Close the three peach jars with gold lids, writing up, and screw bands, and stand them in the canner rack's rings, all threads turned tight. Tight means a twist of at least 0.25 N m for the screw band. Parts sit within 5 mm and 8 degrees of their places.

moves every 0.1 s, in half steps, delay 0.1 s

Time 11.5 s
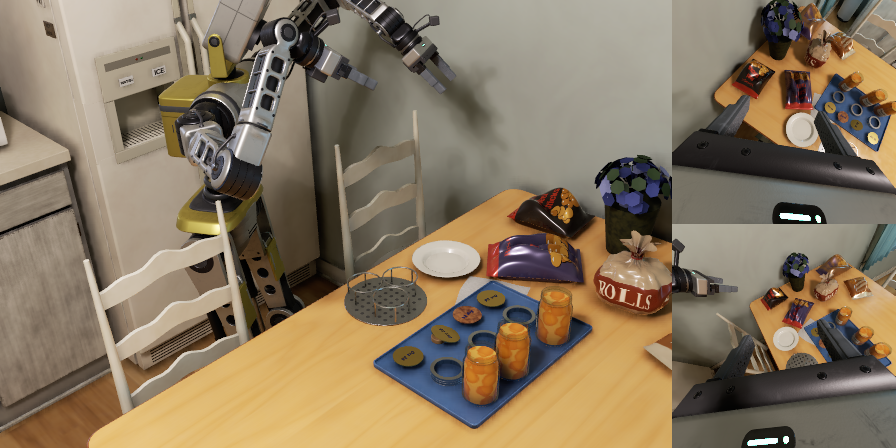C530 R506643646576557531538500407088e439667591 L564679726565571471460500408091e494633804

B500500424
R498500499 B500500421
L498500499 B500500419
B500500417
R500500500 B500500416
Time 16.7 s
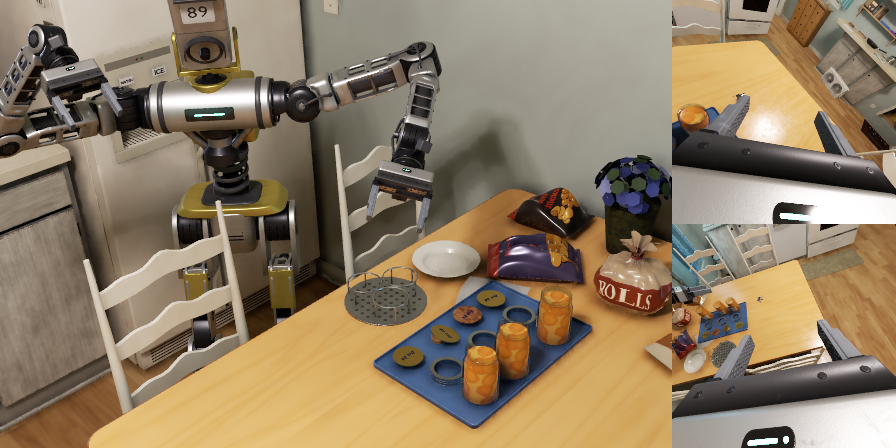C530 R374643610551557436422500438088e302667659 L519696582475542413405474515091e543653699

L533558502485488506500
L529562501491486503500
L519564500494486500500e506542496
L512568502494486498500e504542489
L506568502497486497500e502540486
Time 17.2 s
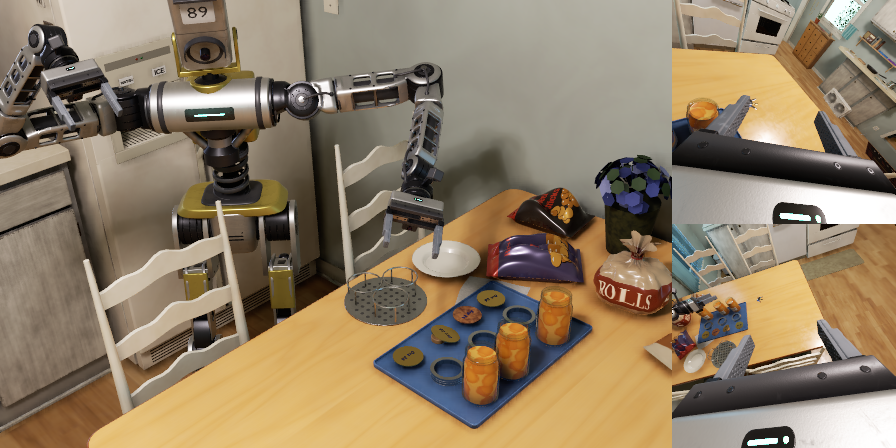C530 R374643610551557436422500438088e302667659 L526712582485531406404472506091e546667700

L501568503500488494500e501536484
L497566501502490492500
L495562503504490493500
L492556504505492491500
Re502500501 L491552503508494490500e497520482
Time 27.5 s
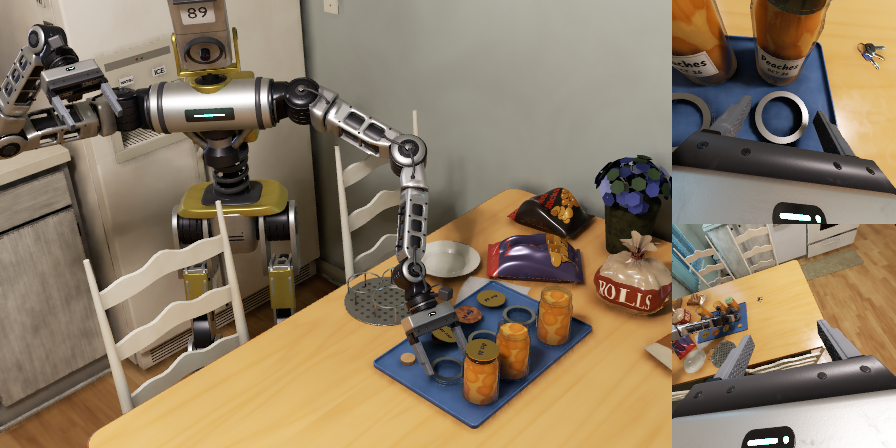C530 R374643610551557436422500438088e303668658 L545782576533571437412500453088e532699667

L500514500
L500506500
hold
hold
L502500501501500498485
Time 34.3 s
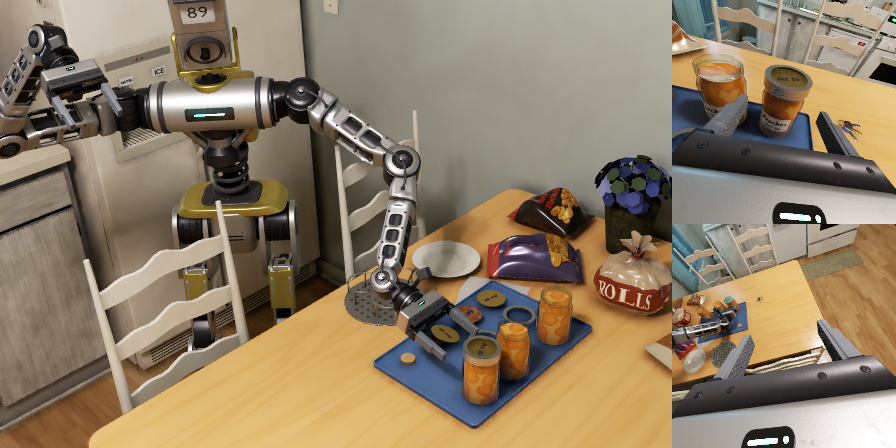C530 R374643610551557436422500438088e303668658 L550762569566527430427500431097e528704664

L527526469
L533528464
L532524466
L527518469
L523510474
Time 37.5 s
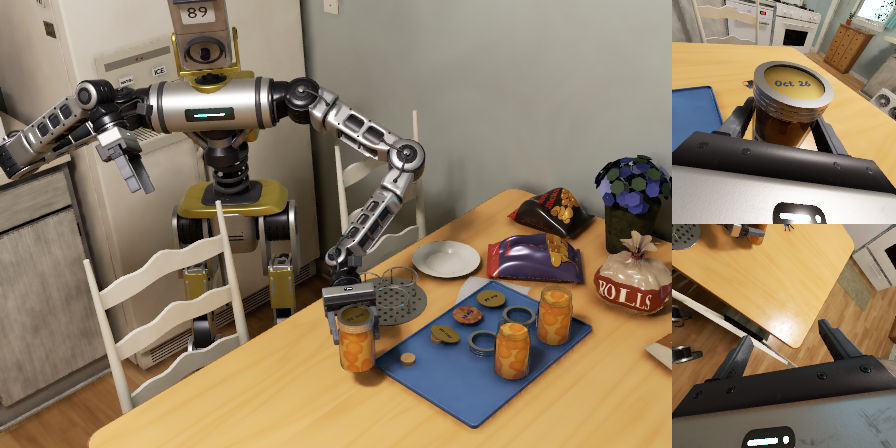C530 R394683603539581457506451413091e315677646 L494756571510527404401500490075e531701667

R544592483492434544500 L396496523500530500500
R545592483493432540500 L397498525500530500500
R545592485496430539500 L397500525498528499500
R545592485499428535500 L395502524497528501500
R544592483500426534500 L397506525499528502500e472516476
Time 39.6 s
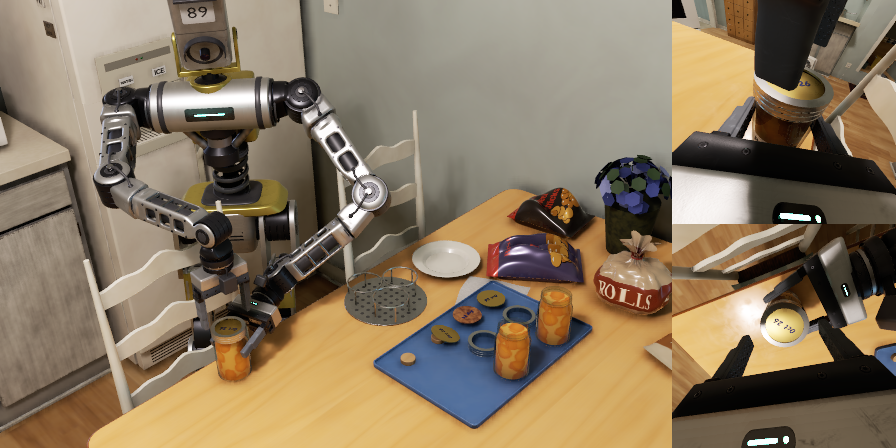C530 R427752590500600499580501561091e370690633 L425771587449526418415500553075e509717655

Re502472494
Re504472495
Re503476497
hold
hold
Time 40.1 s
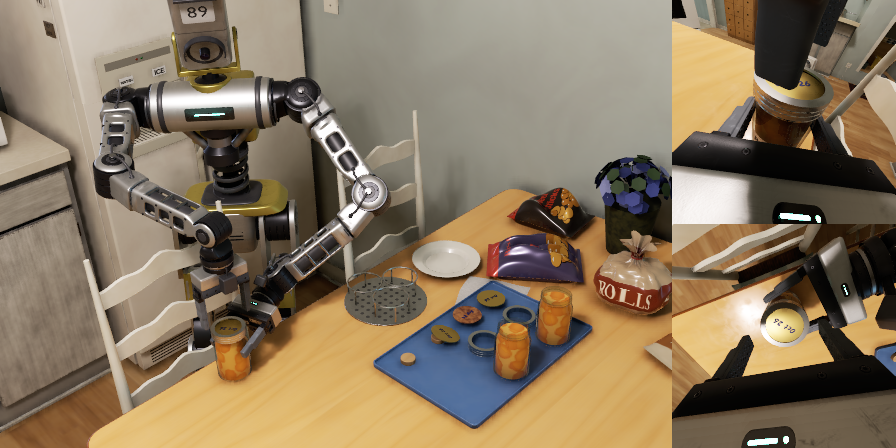C530 R427752590500600499580501560091e370683632 L425771587449526418415500553075e509717656

hold
R500506500500492500500
R500514500500484500500
R502522501500484500500
R502526501500486500500
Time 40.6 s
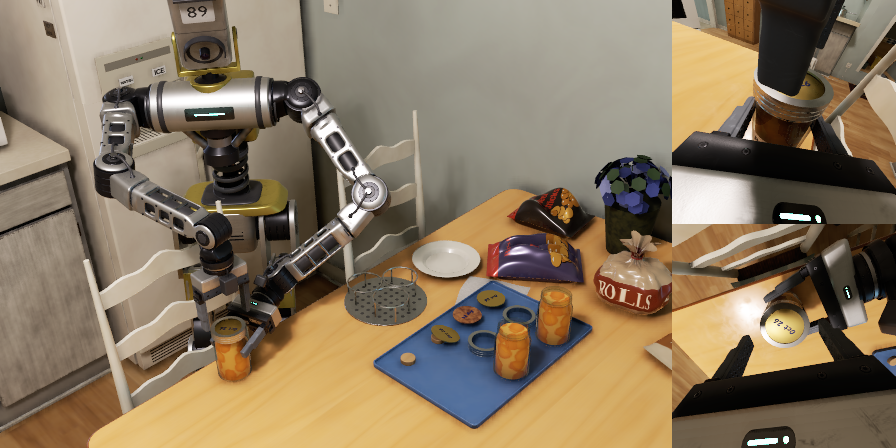C530 R427753590500600499576500565091e370684632 L425771587449526418415500553075e509717656

R500528500500490500500
R500528500
R500522500
R500514500
hold
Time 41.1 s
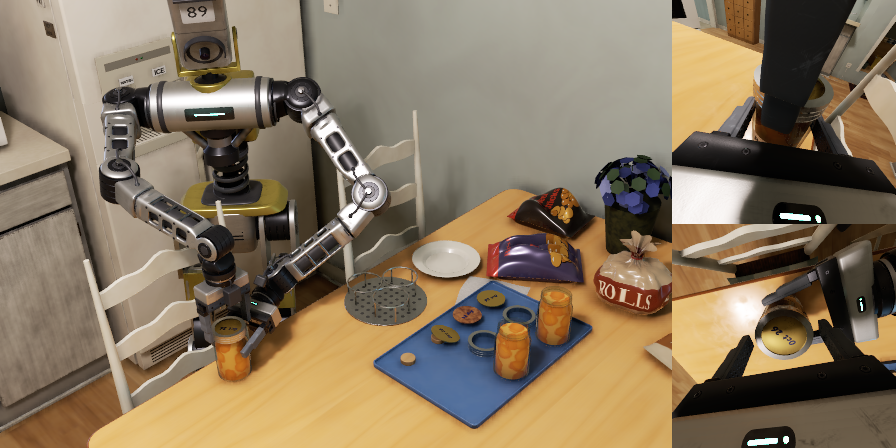C530 R427760590500600500571500570091e372687633 L425771587449526418415500553075e509717656

R500502500
R500500500500500500480
hold
hold
hold
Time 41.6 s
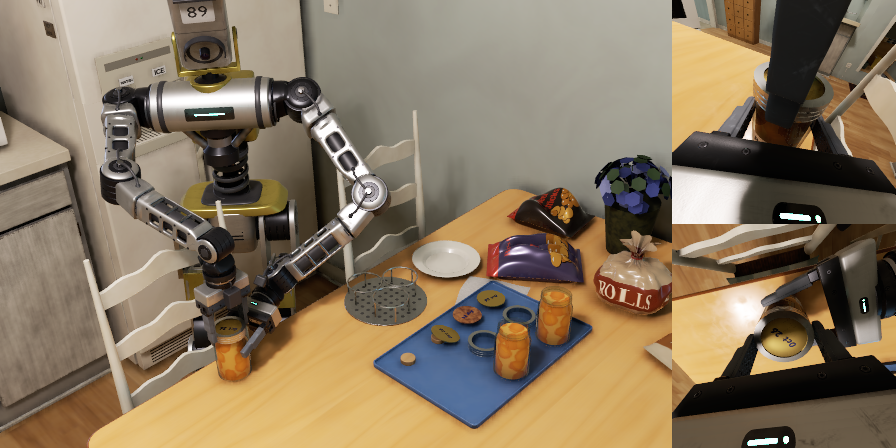C530 R427761590500600500571500570075e372688633 L425771587449526418415500553075e509717656

hold
R500500500500500500495
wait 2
R500500500500530500500
R500500500500562500500
R500500500500586500500
R500502500500600500500
R500502500500608500500
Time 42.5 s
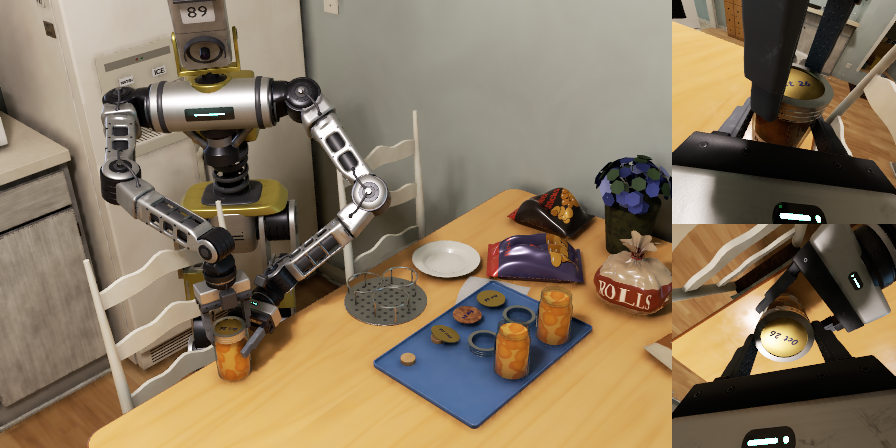C530 R427761590500600500593500537075e372688633 L425771587449526418415500553075e509717656

R498502499500608500500
R498502499500608500500
R498502499500608500500
R498502499500610500500
R498502499500610500500
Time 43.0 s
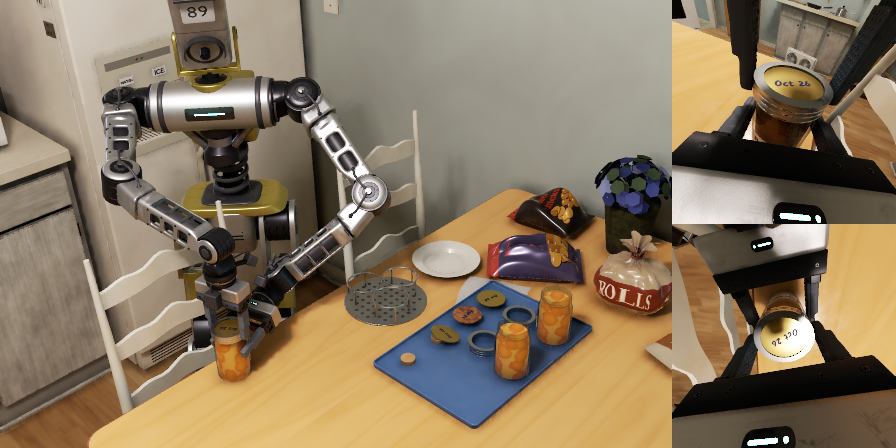C530 R427761590500600500581500442075e373688633 L425771587449526418415500553075e509717656

R498502499500608500500
R498502499500608500500
R498502499500608500500
R498502499500608500500
R498502499500610500500
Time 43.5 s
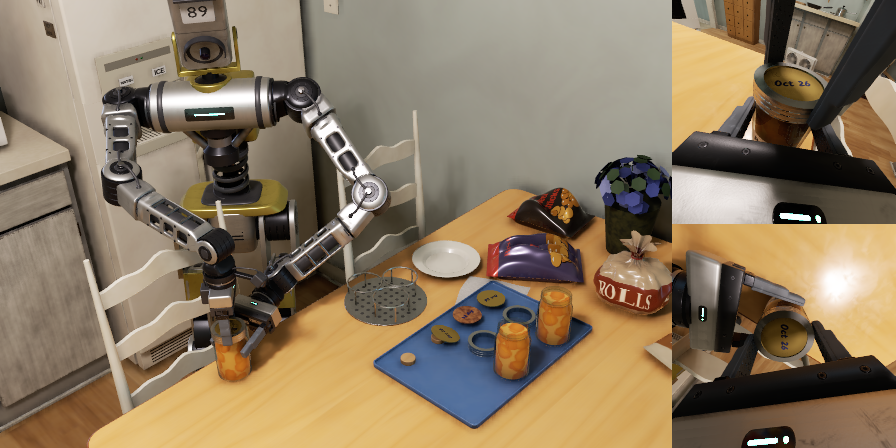C530 R427761590500600500494500400075e373689633 L425771587449526418415500553075e509717656

R498502499499610502500
R497502501499608502500
R497502501500608500500
R497502501500608500500
R499502502499608502500
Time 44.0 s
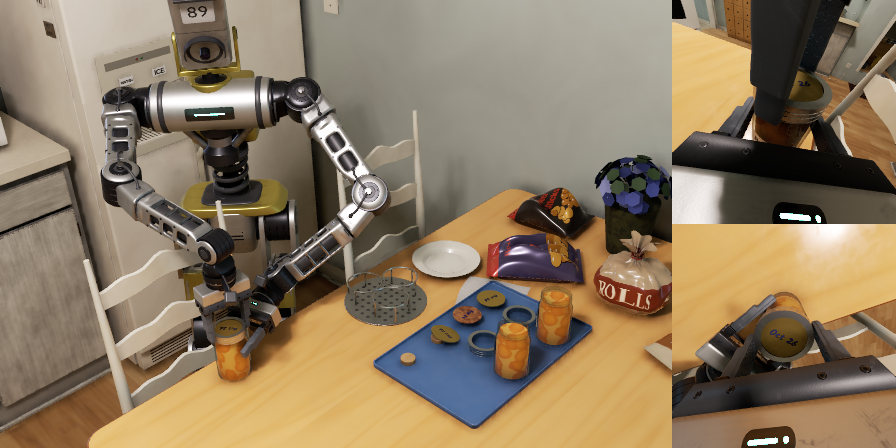C530 R427761590501600500412501452075e372689633 L425771587449526418415500553075e509717656

R499502502499610502500
R499502502500610500500
R499502502502608501500e503494499
R499502502502608501500
R500502500500608500500
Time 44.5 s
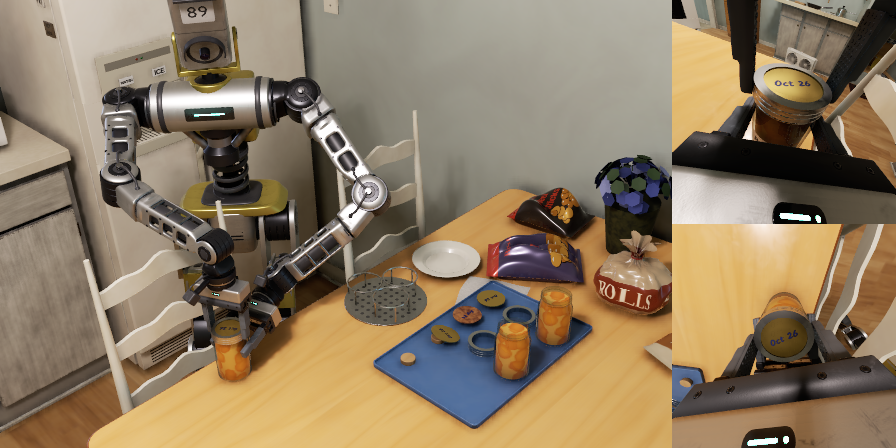C530 R427762590500600500413500549075e372689633 L425771587449526418415500553075e509717656

R500502500500608500500
R500502500500608500500
R500502500500606500500
R500500500500592500500
R500500500500576500500
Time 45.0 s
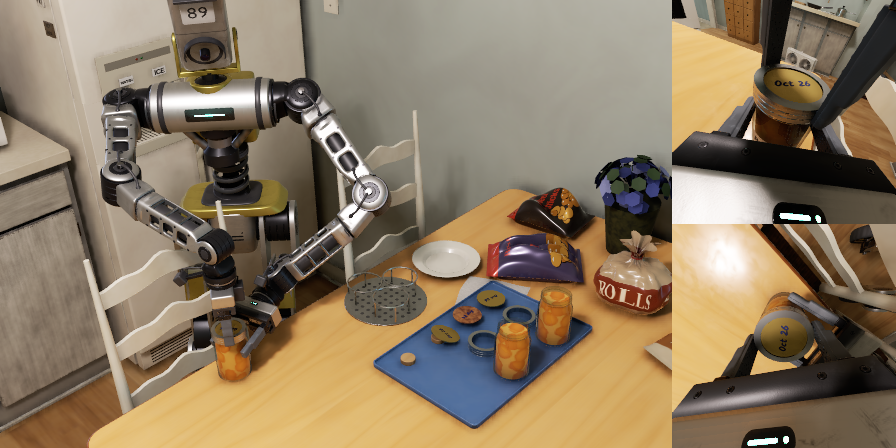C530 R427762590500600500495500600075e372689633 L425771587449526418415500553075e510718655

R500500500500558500500
R500500500500542500500
R503500499500524500500
hold
hold
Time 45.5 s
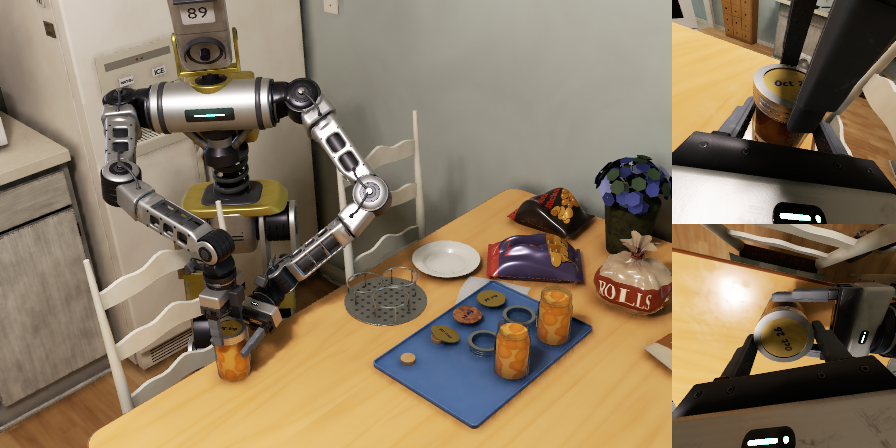C530 R427762590500600500540500592075e373689633 L425771587448526419416500554075e510717656

R500500500500502500514
hold
hold
hold
R500496500500498500500
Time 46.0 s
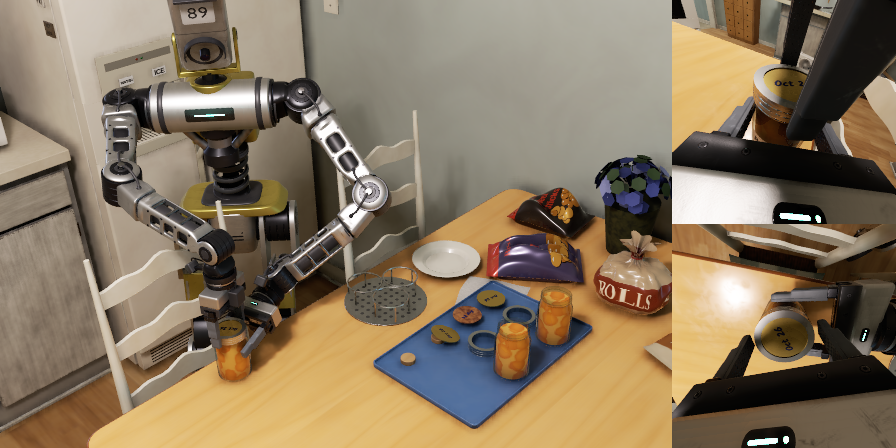C530 R427762590500600500541500591089e373689633 L425771587449526418415500553075e510718656

R500480500500482500500
R498458499499462497500 L500496500
R492440498497440497500 L502480501500498500500
R482430496492424498500 L509462505500496500500
R465422493480420496500 L529448514497490501500
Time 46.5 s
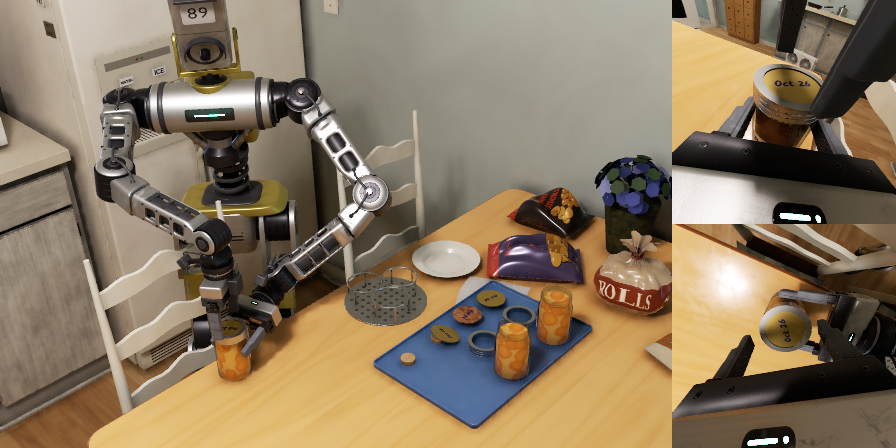C530 R426754589501600499515501599089e369685632 L426770587449527418415500552075e510717656

R449420489471422493500 L555450526497482501500
R439420486468426496500 L573458534498476499500
R439420486465428499500 L582464539498474499500
R441420487461430504500 L586470539497474501500e546478540
R439420488459430510500 L587476541497472501500e541480541
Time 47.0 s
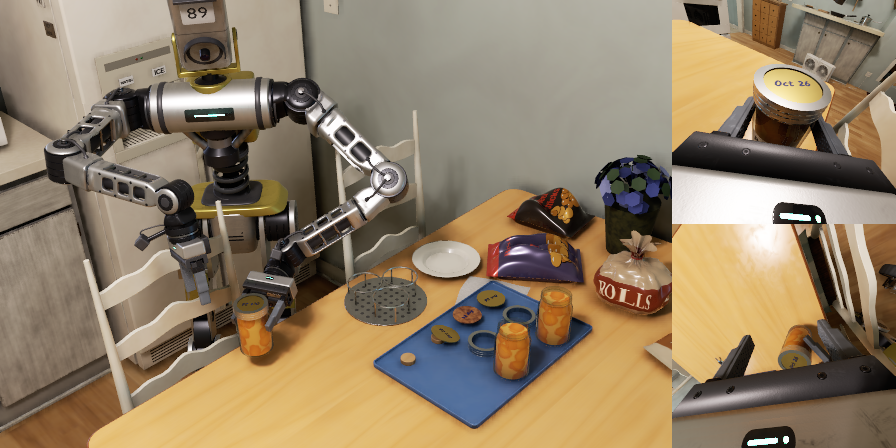C530 R413733586512597477447526581089e343672633 L441759595464527411407501537075e522711662

R437420488458432518500 L587480541497472501500e539482542
R437418486456436524500 L589486544499472502500
R437418486455440527500 L589488544497472501500
R437418488454442531500 L591492545498470499500
R441426489456446538500 L591494545498470499500
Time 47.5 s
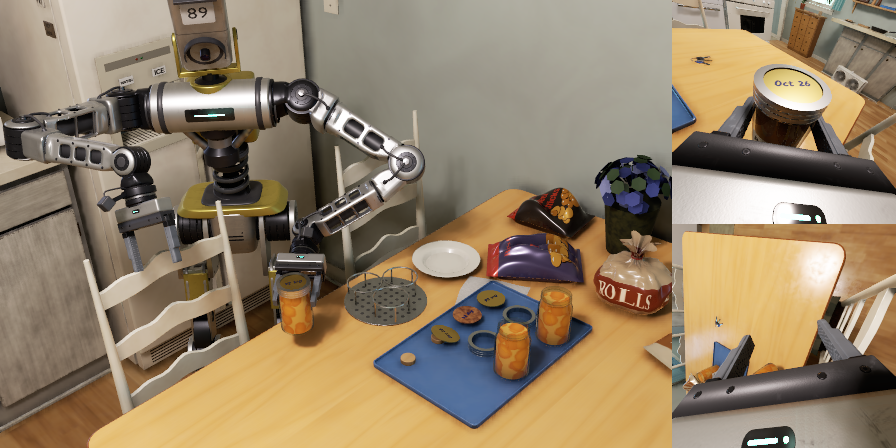C530 R396710582520584450408534521089e321662643 L465755606488527404401500512075e533706674

R449436489462450540500 L590494546497470501500
R463452492472460535500 L590496546497472501500
R475466494479472527500 L591496545498472499500
R488484498489486515500 L590496546498470499500
L590498546497470501500
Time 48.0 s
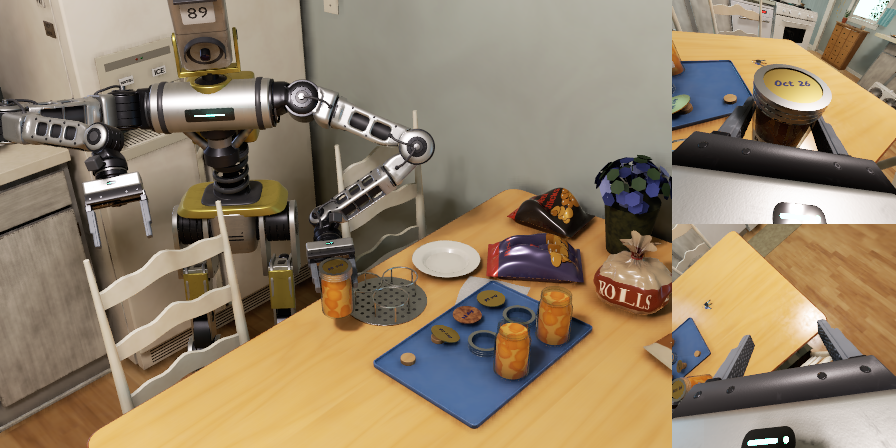C530 R384695580520571433403503474089e311657652 L489755619515527405401501485075e539700685

L590498546497472501500
L586496545498472499500
R500500500500500500500 L575496541498474499500
L562496535498480499500
L546496526500486500500
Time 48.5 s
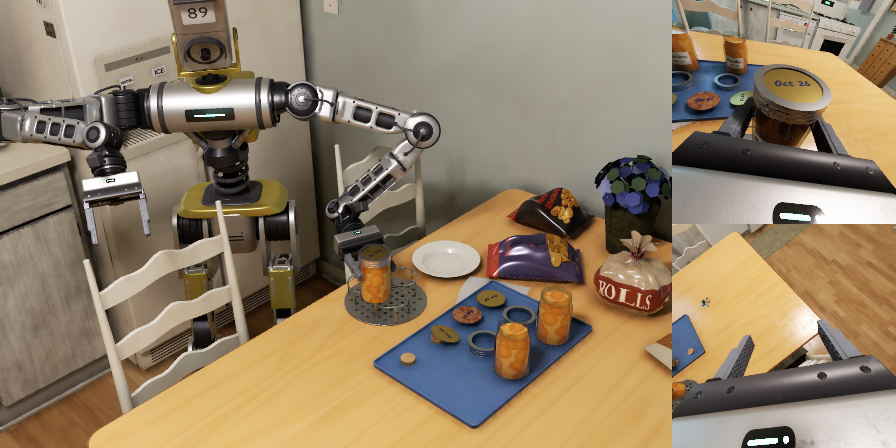C530 R384694580519571432404500473089e310657653 L512755631539527412408500460075e543692692

L530498516500490500500
L515496507
hold
hold
hold
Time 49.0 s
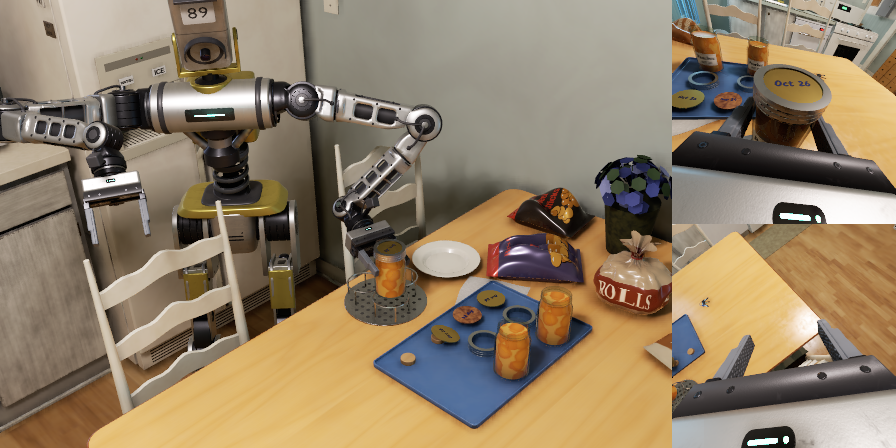C530 R384694580519571432404500473089e311657652 L519755635545527415412500453075e544689694

hold
L497502501
L498506499
L498510499
L498514499
L499522502e492518485
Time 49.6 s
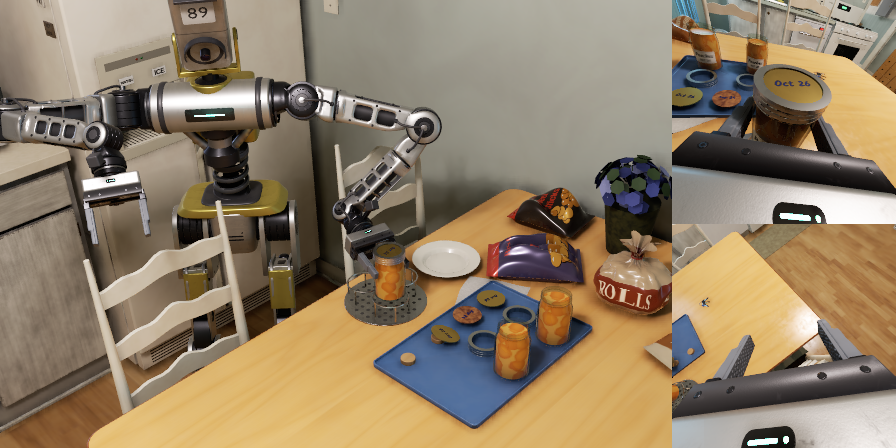C530 R384694580519571432404500473089e311657652 L519757634545527415412500453075e544691694

L499528502
L500532500
L499536502
L499532502
L499526502
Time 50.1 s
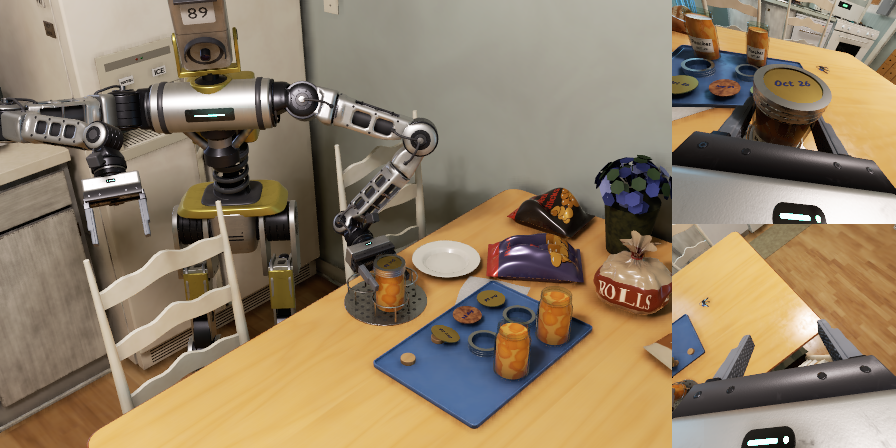C530 R384694580519571432404500473089e311657653 L519766634545527415412500453075e542697691

L498516499
L500510500
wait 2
L499498502
hold
L499500502500498500513
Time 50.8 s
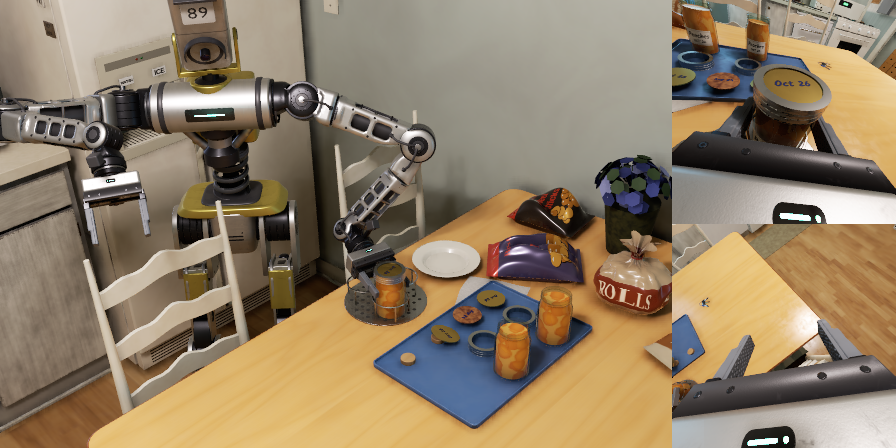C530 R384694580519571432404500473089e311657653 L519770634545526415412500453075e540700689

hold
L499500502500500500500
L500502500
L500498500
L497480503
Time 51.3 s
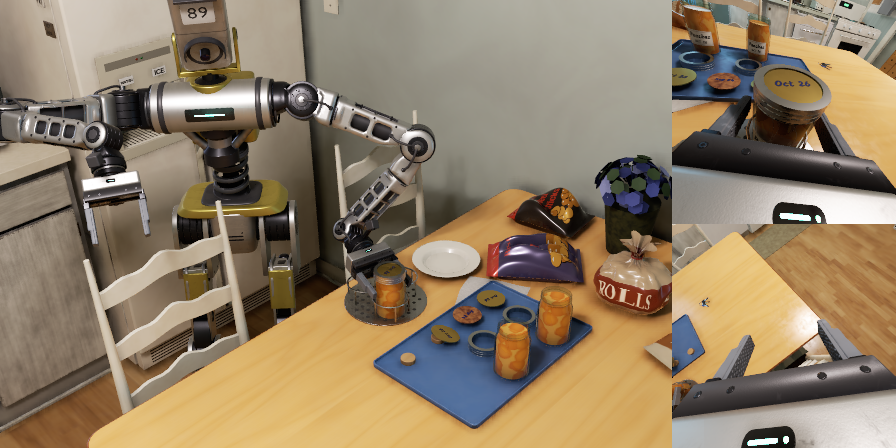C530 R384694580519571432404500473089e311657652 L519770634546526415412500453088e540700689

L496458505
L496444505
L498436506500498500500
L507436498503492505500
L517442487504482512500
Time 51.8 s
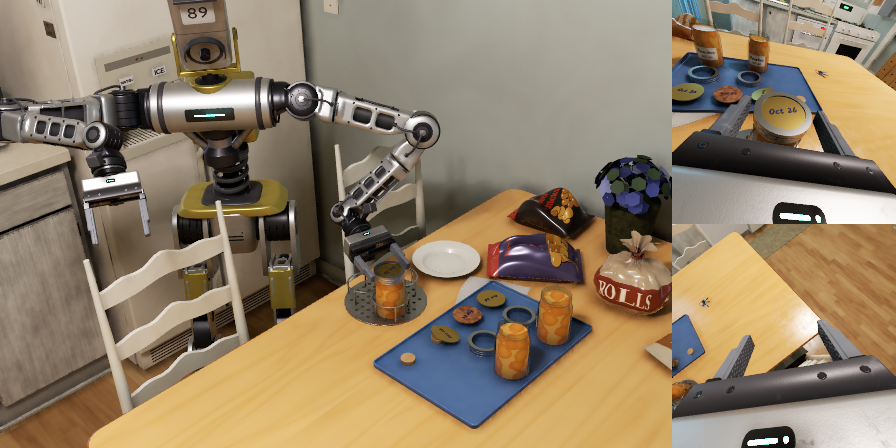C530 R384694580519571432404500473089e311657652 L518757636547527416413500451088e543693692

L533466471508468520500
L545490458511456525500
L549504453512452527500
L547508454512452529497
L546508456513450530500
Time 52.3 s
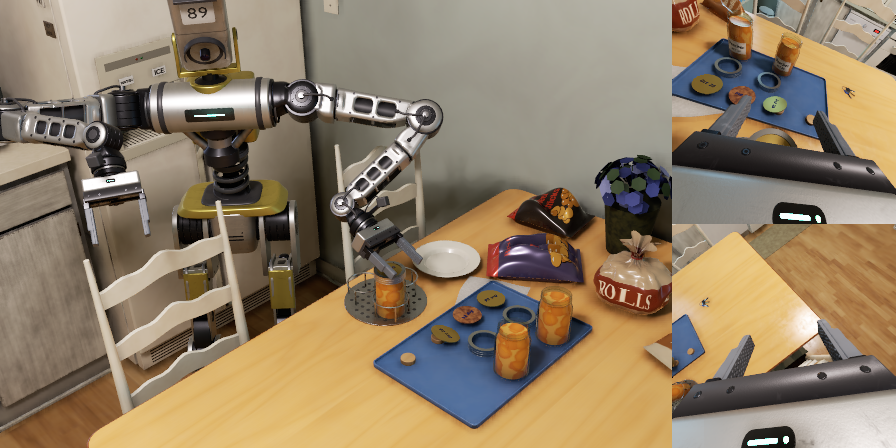C530 R384694580519571432404500473089e311657652 L529751626565545439436489424088e544686692

L545510458513450530500
L543518457513452530500
L541524459513452530500
L538536460514452528500
L533550463512454527500e474526445
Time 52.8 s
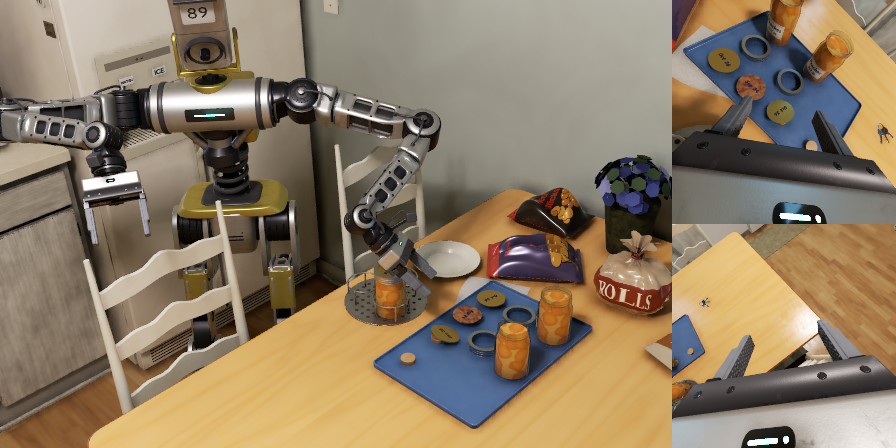C530 R384694580519571432404500473089e311657653 L541756614569569477480488403085e542689683

L526564473509462524500
L519568481507470517500
L511558491505480510500
L504538495503490505500
L503520499
